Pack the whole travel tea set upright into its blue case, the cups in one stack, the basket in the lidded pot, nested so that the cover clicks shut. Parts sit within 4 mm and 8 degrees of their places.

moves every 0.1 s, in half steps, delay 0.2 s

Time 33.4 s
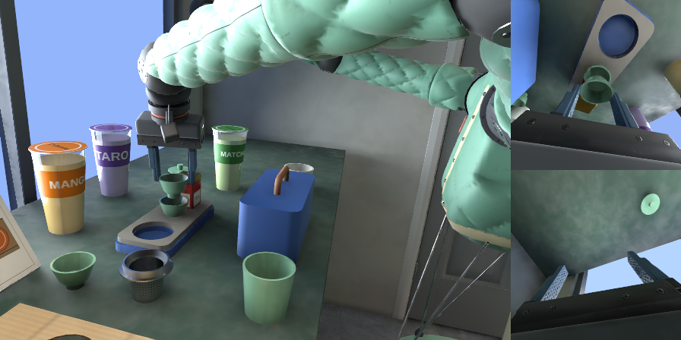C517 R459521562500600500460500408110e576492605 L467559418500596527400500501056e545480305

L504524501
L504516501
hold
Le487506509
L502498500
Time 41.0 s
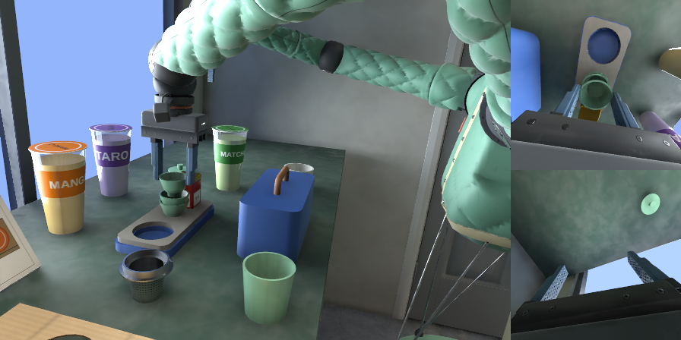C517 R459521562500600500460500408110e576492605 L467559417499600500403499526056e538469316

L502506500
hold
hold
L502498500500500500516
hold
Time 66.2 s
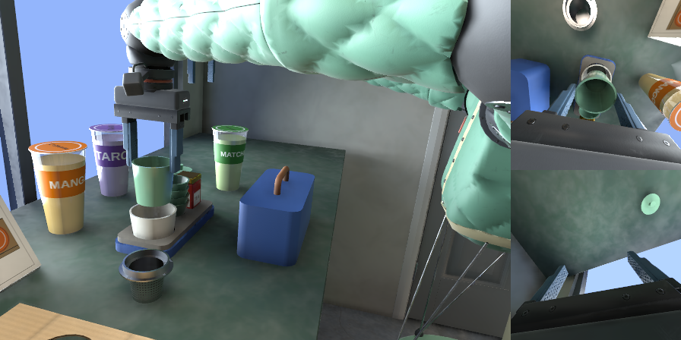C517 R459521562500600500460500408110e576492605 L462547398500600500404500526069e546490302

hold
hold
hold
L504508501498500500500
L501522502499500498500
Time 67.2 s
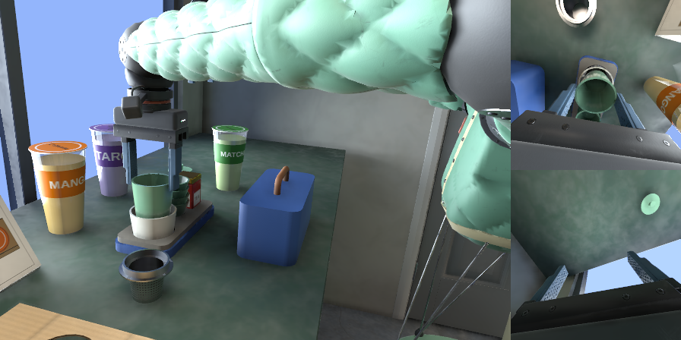C517 R459521562500600500460500408110e576492605 L462556398501600500404501526069e545490302

L504526501
L504522501
L502514500
hold
hold
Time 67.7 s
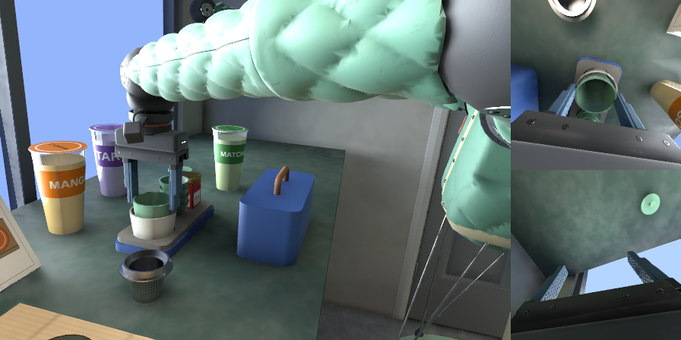C517 R459521562500600500460500408110e576492605 L462564398501600500404501526069e544490303

hold
L502496500500500500515
hold
hold
hold
hold
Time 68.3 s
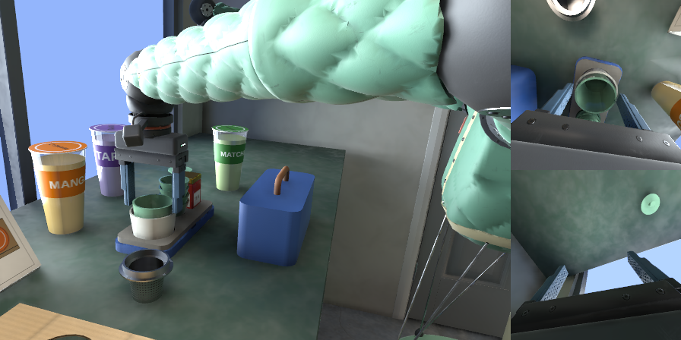C517 R459521562500600500460500408110e576492605 L462564398501600500404501526084e544490303

hold
L504472499
L506450493500500502503
L511448463
L516464432
L519482412
L521494404
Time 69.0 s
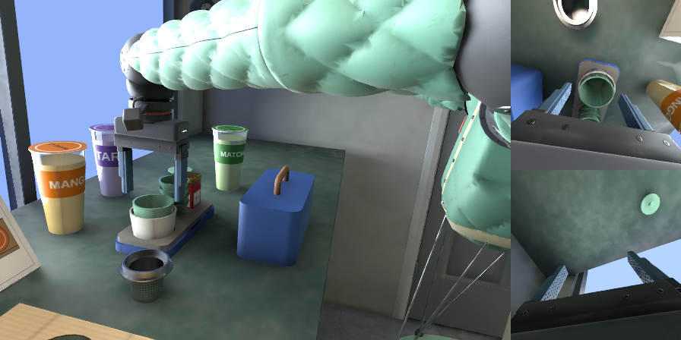C517 R459521562500600500460500408110e576492605 L463557395500600500403500526087e547490300

L523500405
L522500409
L519504422
L515512438
L509518463
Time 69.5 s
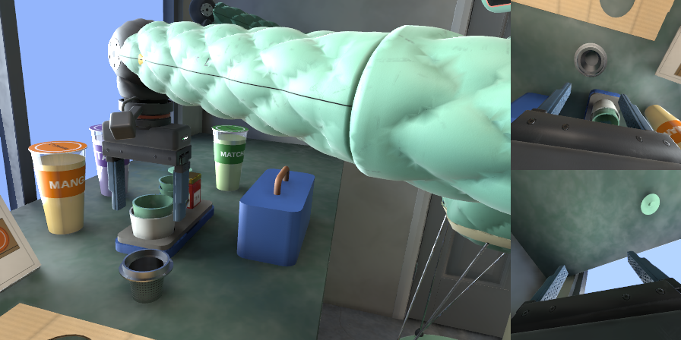C517 R459521562500600500460500408110e576492605 L468556368500600500404500526087e566513286

L504524482
L503516495
L504504499
hold
L502496500
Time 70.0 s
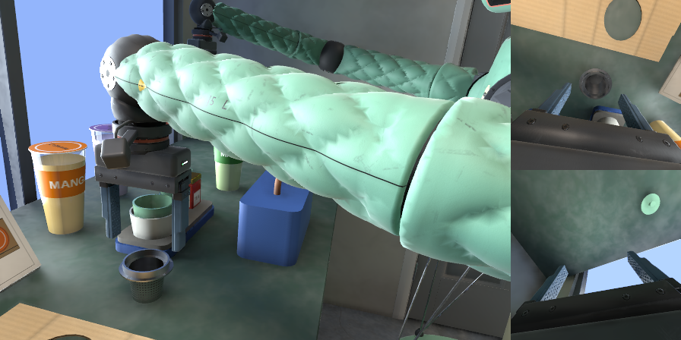C517 R459521562500600500460500408110e576492605 L469561361500600500404500526087e569518284

hold
hold
L503508503
L503520503500502502500
L504526501
L504526501
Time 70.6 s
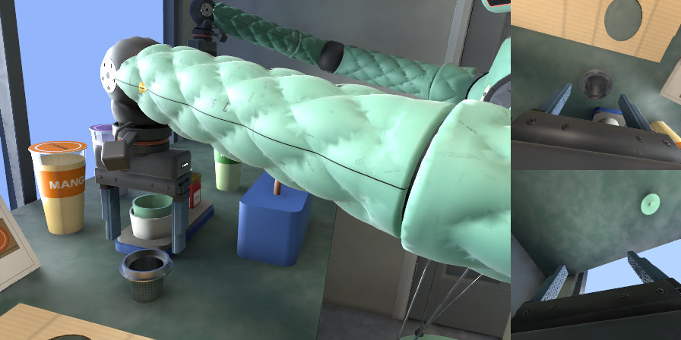C517 R459521562500600500460500408110e576492605 L470562361500600500404500526087e570518284

L504522501
L502514500502500500500
L502506500
hold
hold
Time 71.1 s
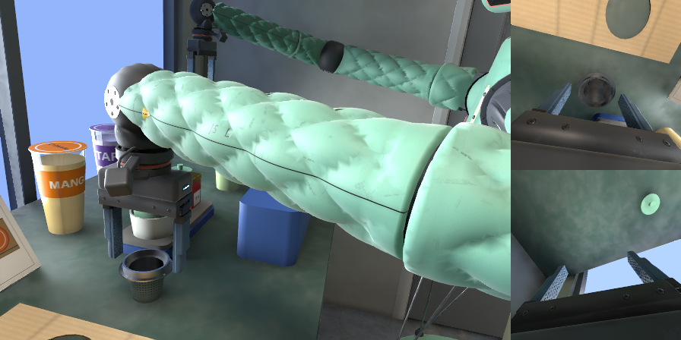C517 R459521562500600500460500408110e576492605 L470569361499600500404499527087e570520284

L504496501500500500467
hold
hold
L502496500
hold
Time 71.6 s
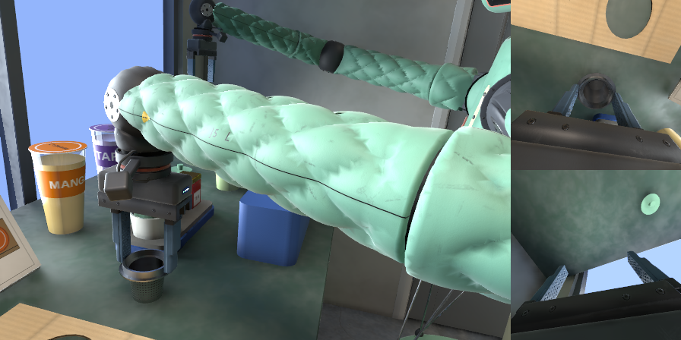C517 R459521562500600500460500408110e576492605 L470570361499600500404499527061e570520284

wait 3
L504470501500500500490
L504442501
L501414504
L500400510
L498398526
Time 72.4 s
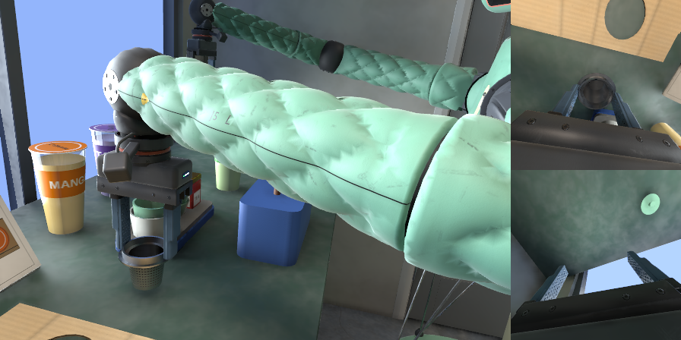C517 R459521562500600500460500408110e576492605 L470562361499600500404499527060e570520284

L493410546498500500500
L489444571e442414536
L484478593
L483498607
L481496606
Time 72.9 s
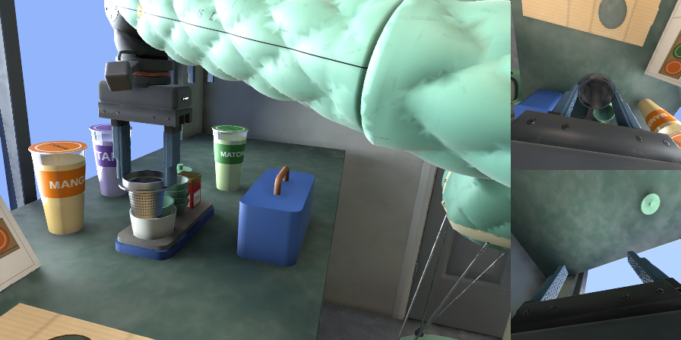C517 R459521562500600500460500408110e576492605 L467543375500600499404500527060e559502290

L485498587
L489502573
L495510548502498500500
L498518526
L500514510
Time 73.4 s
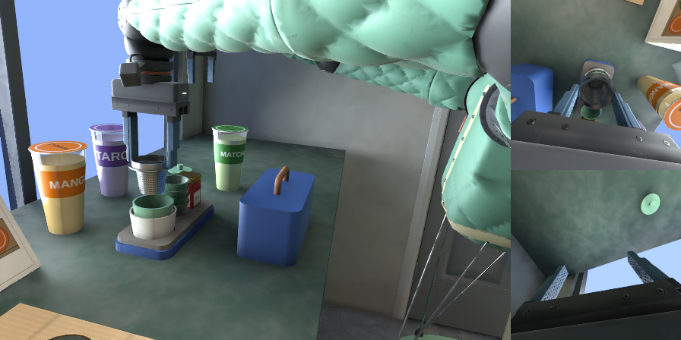C517 R459521562500600500460500408110e576492605 L463544397500600499404500527060e547486302

hold
hold
L504496501
Le487502511
hold
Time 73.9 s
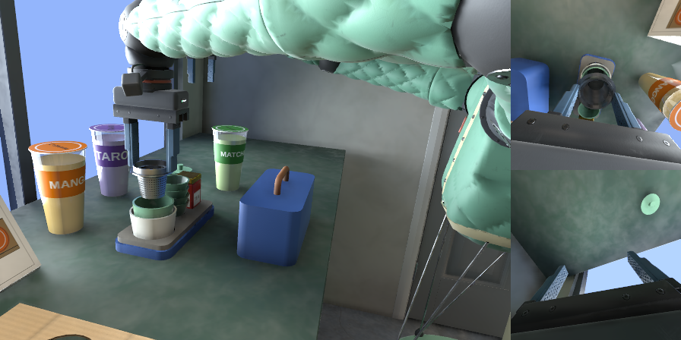C517 R459521562500600500460500408110e576492605 L462547399500600500404500526060e546485303

hold
L504510499
L504524499500500502500
L504532501
L502536500
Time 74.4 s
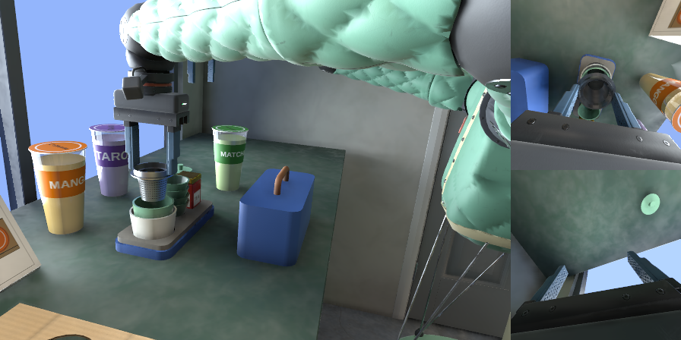C517 R459521562500600500460500408110e576492605 L462549398500600500404500526060e546487303

L502536500
L504534501
L504524501
L504516501
L504506501
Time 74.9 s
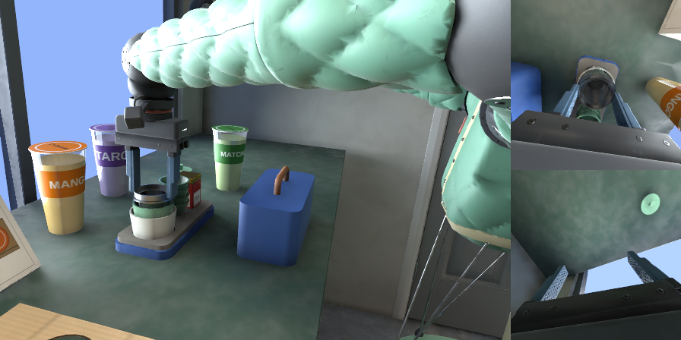C517 R459521562500600500460500408110e576492605 L462559398499600500404500526060e545489303

hold
hold
L502496500500500500516
hold
hold
hold
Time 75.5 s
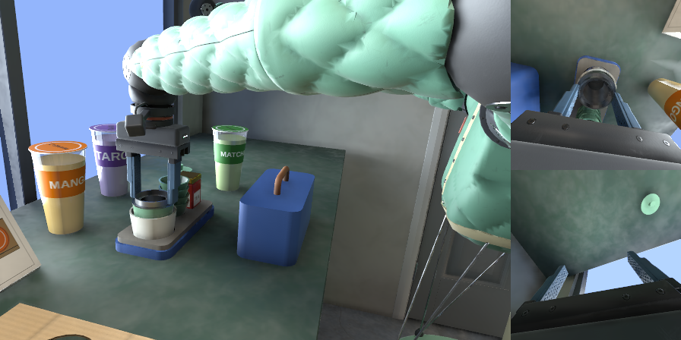C517 R459521562500600500460500408110e576492605 L462561398499600500403499526068e545489303

hold
hold
L503470507
L502446517502500500476e486484515
L499436549504500499500
L497444580507502497500
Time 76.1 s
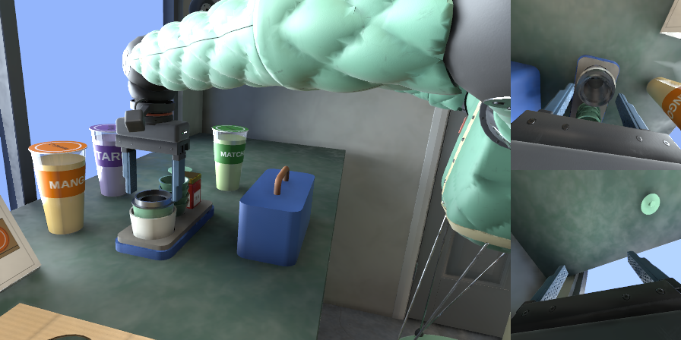C517 R459521562500600500460500408110e576492605 L462555400499600500403499526076e545488303

L494452601509502498500
L493462609511500498500
L495470608511500496500e443464575
L495472606511500496500e443472577
L495472608513500497500
